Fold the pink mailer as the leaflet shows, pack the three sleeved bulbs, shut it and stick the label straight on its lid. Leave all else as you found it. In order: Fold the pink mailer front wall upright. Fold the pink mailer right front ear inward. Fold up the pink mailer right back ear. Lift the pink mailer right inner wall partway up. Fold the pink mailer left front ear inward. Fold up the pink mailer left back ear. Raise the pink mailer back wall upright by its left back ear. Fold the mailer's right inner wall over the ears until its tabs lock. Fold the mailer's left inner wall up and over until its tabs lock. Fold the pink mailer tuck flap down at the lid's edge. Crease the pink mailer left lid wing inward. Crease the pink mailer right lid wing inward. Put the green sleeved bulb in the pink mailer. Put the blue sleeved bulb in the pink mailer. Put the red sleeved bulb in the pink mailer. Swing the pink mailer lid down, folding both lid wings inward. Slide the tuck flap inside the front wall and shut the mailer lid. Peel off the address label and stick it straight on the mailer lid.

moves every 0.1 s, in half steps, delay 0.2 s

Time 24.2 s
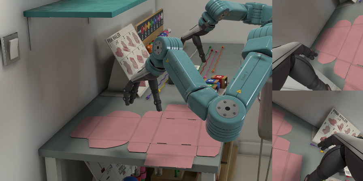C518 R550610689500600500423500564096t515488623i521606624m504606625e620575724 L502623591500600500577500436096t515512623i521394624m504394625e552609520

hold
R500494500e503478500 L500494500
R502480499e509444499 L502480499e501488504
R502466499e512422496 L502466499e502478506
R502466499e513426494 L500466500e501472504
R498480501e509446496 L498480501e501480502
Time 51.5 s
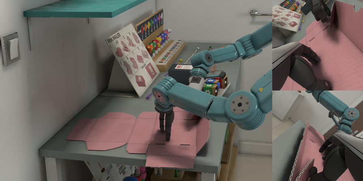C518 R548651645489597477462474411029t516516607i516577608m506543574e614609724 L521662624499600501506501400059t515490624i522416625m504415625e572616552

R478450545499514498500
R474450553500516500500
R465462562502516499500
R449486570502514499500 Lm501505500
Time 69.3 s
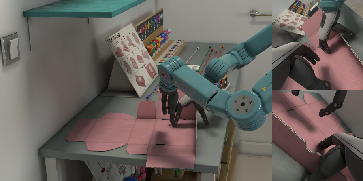C518 R544662644506600500401506515096t515487623i521606624m504609624e602614705 L526640617497600504516505401060t515491624i521416625m504415625e572614539

L555492446515466504500
Rm501487503 L556492448515466504500
Rt500501500 L557492449515466504500
Rm502487503 L556492451515468504500
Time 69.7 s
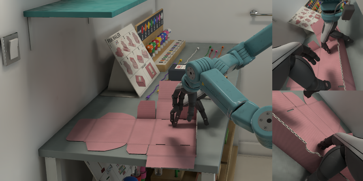C518 R544662644506600500401506515096t516488623i521606624m504608625e602614705 L538637606491599514540516410059t515491624i521416625m504416625e587620522

Rm502486503 L549494455512472504500
L536494465510478503500
Rt500501500 L519498482506488501500
Rt500502500m502485503
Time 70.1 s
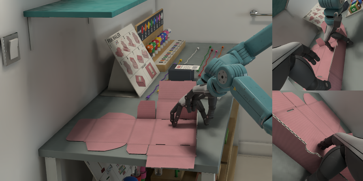C518 R544662644506600500401506515096t516489623i521606624m504608625e602614705 L548635596484597521557526422059t515491624i521416625m504416625e603620510

L498502501499500498500
Rt499502500
Rm501485503
Rt500502500
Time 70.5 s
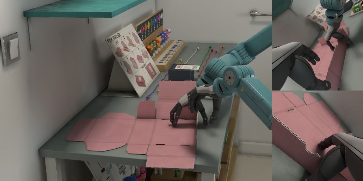C518 R544662644506600500401506515096t516491623i521606624m504608625e602614705 L549635596484597521558526423059t515491624i521416625m504416625e604620509

Rm501484503
L497502500
hold
Rm502484503 L497502500
Rm502483503 L498502501
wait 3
Lt500502501i500497501m500504499
Rm502483503 Lt500508501i498490501m500521490
Rm502482503 Lt500515500i496484500m501534473
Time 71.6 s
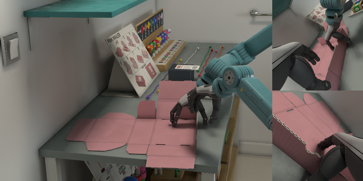C518 R544662644506600500401506515096t516492623i521606624m504607625e602614705 L549635596485597521558526423060t515491624i521416625m504416625e604621509

Lt500518499i495484498m502533459
Lt500514498i496489498m501518466
Lm501506481
Rm501482502 Lm501502493
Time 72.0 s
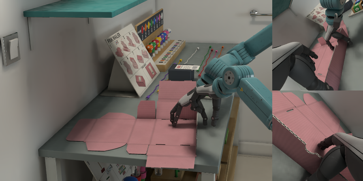C518 R544662644506600500401505515096t516492623i521606624m504607625e602614705 L549635596485597521558526423068t515509624i517397625m505454590e604621509

Lm501500494
hold
L497502500t500496501i500505501
L497508500t500491501i500510501
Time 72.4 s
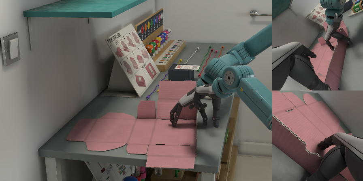C518 R544662644506600500401506515096t516492623i521606624m504605625e602614705 L549635596485597521558526423071t515513623i515396624m506456576e604621509

L496512501t500488501i500512500
Rm501486503 L496514501t500488499i500508498
Rm501487503 L496514501t500489494i500509490
L496514501t500488488i501512483
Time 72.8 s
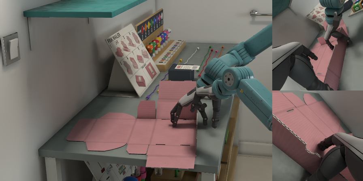C518 R544662644506600500401506514096t516492623i521606624m504604625e602614705 L548637596485597521558526423054t515502624i515409625m507456574e605621509

Rm501488502 L496514501t501488484i501510485
L496514501t500495491i500503493
Rm501489502 L496514501t500497495
L496514501t499494499i500505499m500500499
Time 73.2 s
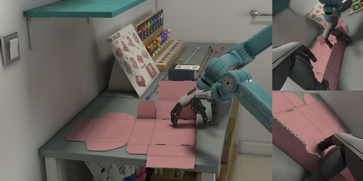C518 R544662644506600500401506514096t516492623i521606624m504604626e602614705 L548640596485597521558526423031t516486611i516423609m507456574e606621509

Rm501490502 L496514501t500498498i500501499m499500500
L494520502t500495499i501504499m500500499
Rm501491502 L493526500t500502499i500498500m500500501
L490534503t500502499
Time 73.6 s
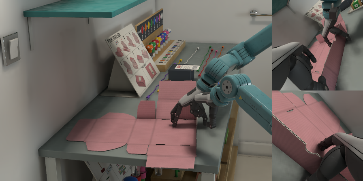C518 R544662644506600500401506514096t516492623i521606624m504604626e602614705 L547642596484597521558526423026t516482608i516425608m506456574e607622510

Rm501492502 L487540502
Rt501500500 L487542502
Rm501492502 L490536500
Rm501493502 L493520500
